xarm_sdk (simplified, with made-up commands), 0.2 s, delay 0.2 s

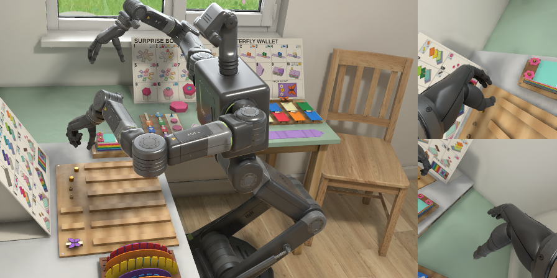R 368 -429 255, 0 0 -100, 100 0 0, 96, tips 15 -12 123, 21 106 124, 4 106 125, -13 107 122, -28 104 102. L 509 -96 89, 0 0 -100, -76 65 0, 30, tips 15 -24 124, 24 -68 126, 6 -69 125, -10 -40 66, -21 -39 60. Base. Camera 711 1493 1060, -33 -80 -50, -94 33 10
right.set_servo_cartesian([368.2, -429.3, 254.7, -179.8, -0.1, 90.0])
right.set_gripper_position(850)
right.move_thumb(15.0, -12.0, 123.1)
right.move_index(21.1, 105.6, 124.2)
right.move_middle(4.0, 106.3, 125.3)
right.move_ring(-12.5, 106.7, 121.6)
right.move_little(-28.1, 104.4, 102.2)
left.set_servo_cartesian([509.0, -95.8, 88.8, 180.0, 0.0, -130.4])
left.set_gripper_position(266)
left.move_thumb(15.1, -23.6, 124.4)
left.move_index(23.8, -68.3, 125.5)
left.move_middle(6.3, -68.8, 125.3)
left.move_ring(-9.6, -40.3, 65.8)
left.move_little(-21.3, -38.9, 59.7)
base.move(0.0, 0.0, 0.0)

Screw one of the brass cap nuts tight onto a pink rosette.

right.set_servo_cartesian([368.2, -429.4, 254.7, -179.9, -0.1, 89.9])
left.set_servo_cartesian([521.5, -82.7, 78.2, 179.8, 0.0, -138.3])
left.set_gripper_position(241)
left.move_thumb(15.1, -25.4, 124.5)
left.move_index(23.8, -67.9, 125.8)
left.move_middle(6.3, -68.6, 125.1)
left.move_ring(-9.6, -40.3, 66.2)
left.move_little(-21.4, -38.9, 60.3)
base.move(-0.1, 0.1, 0.0)
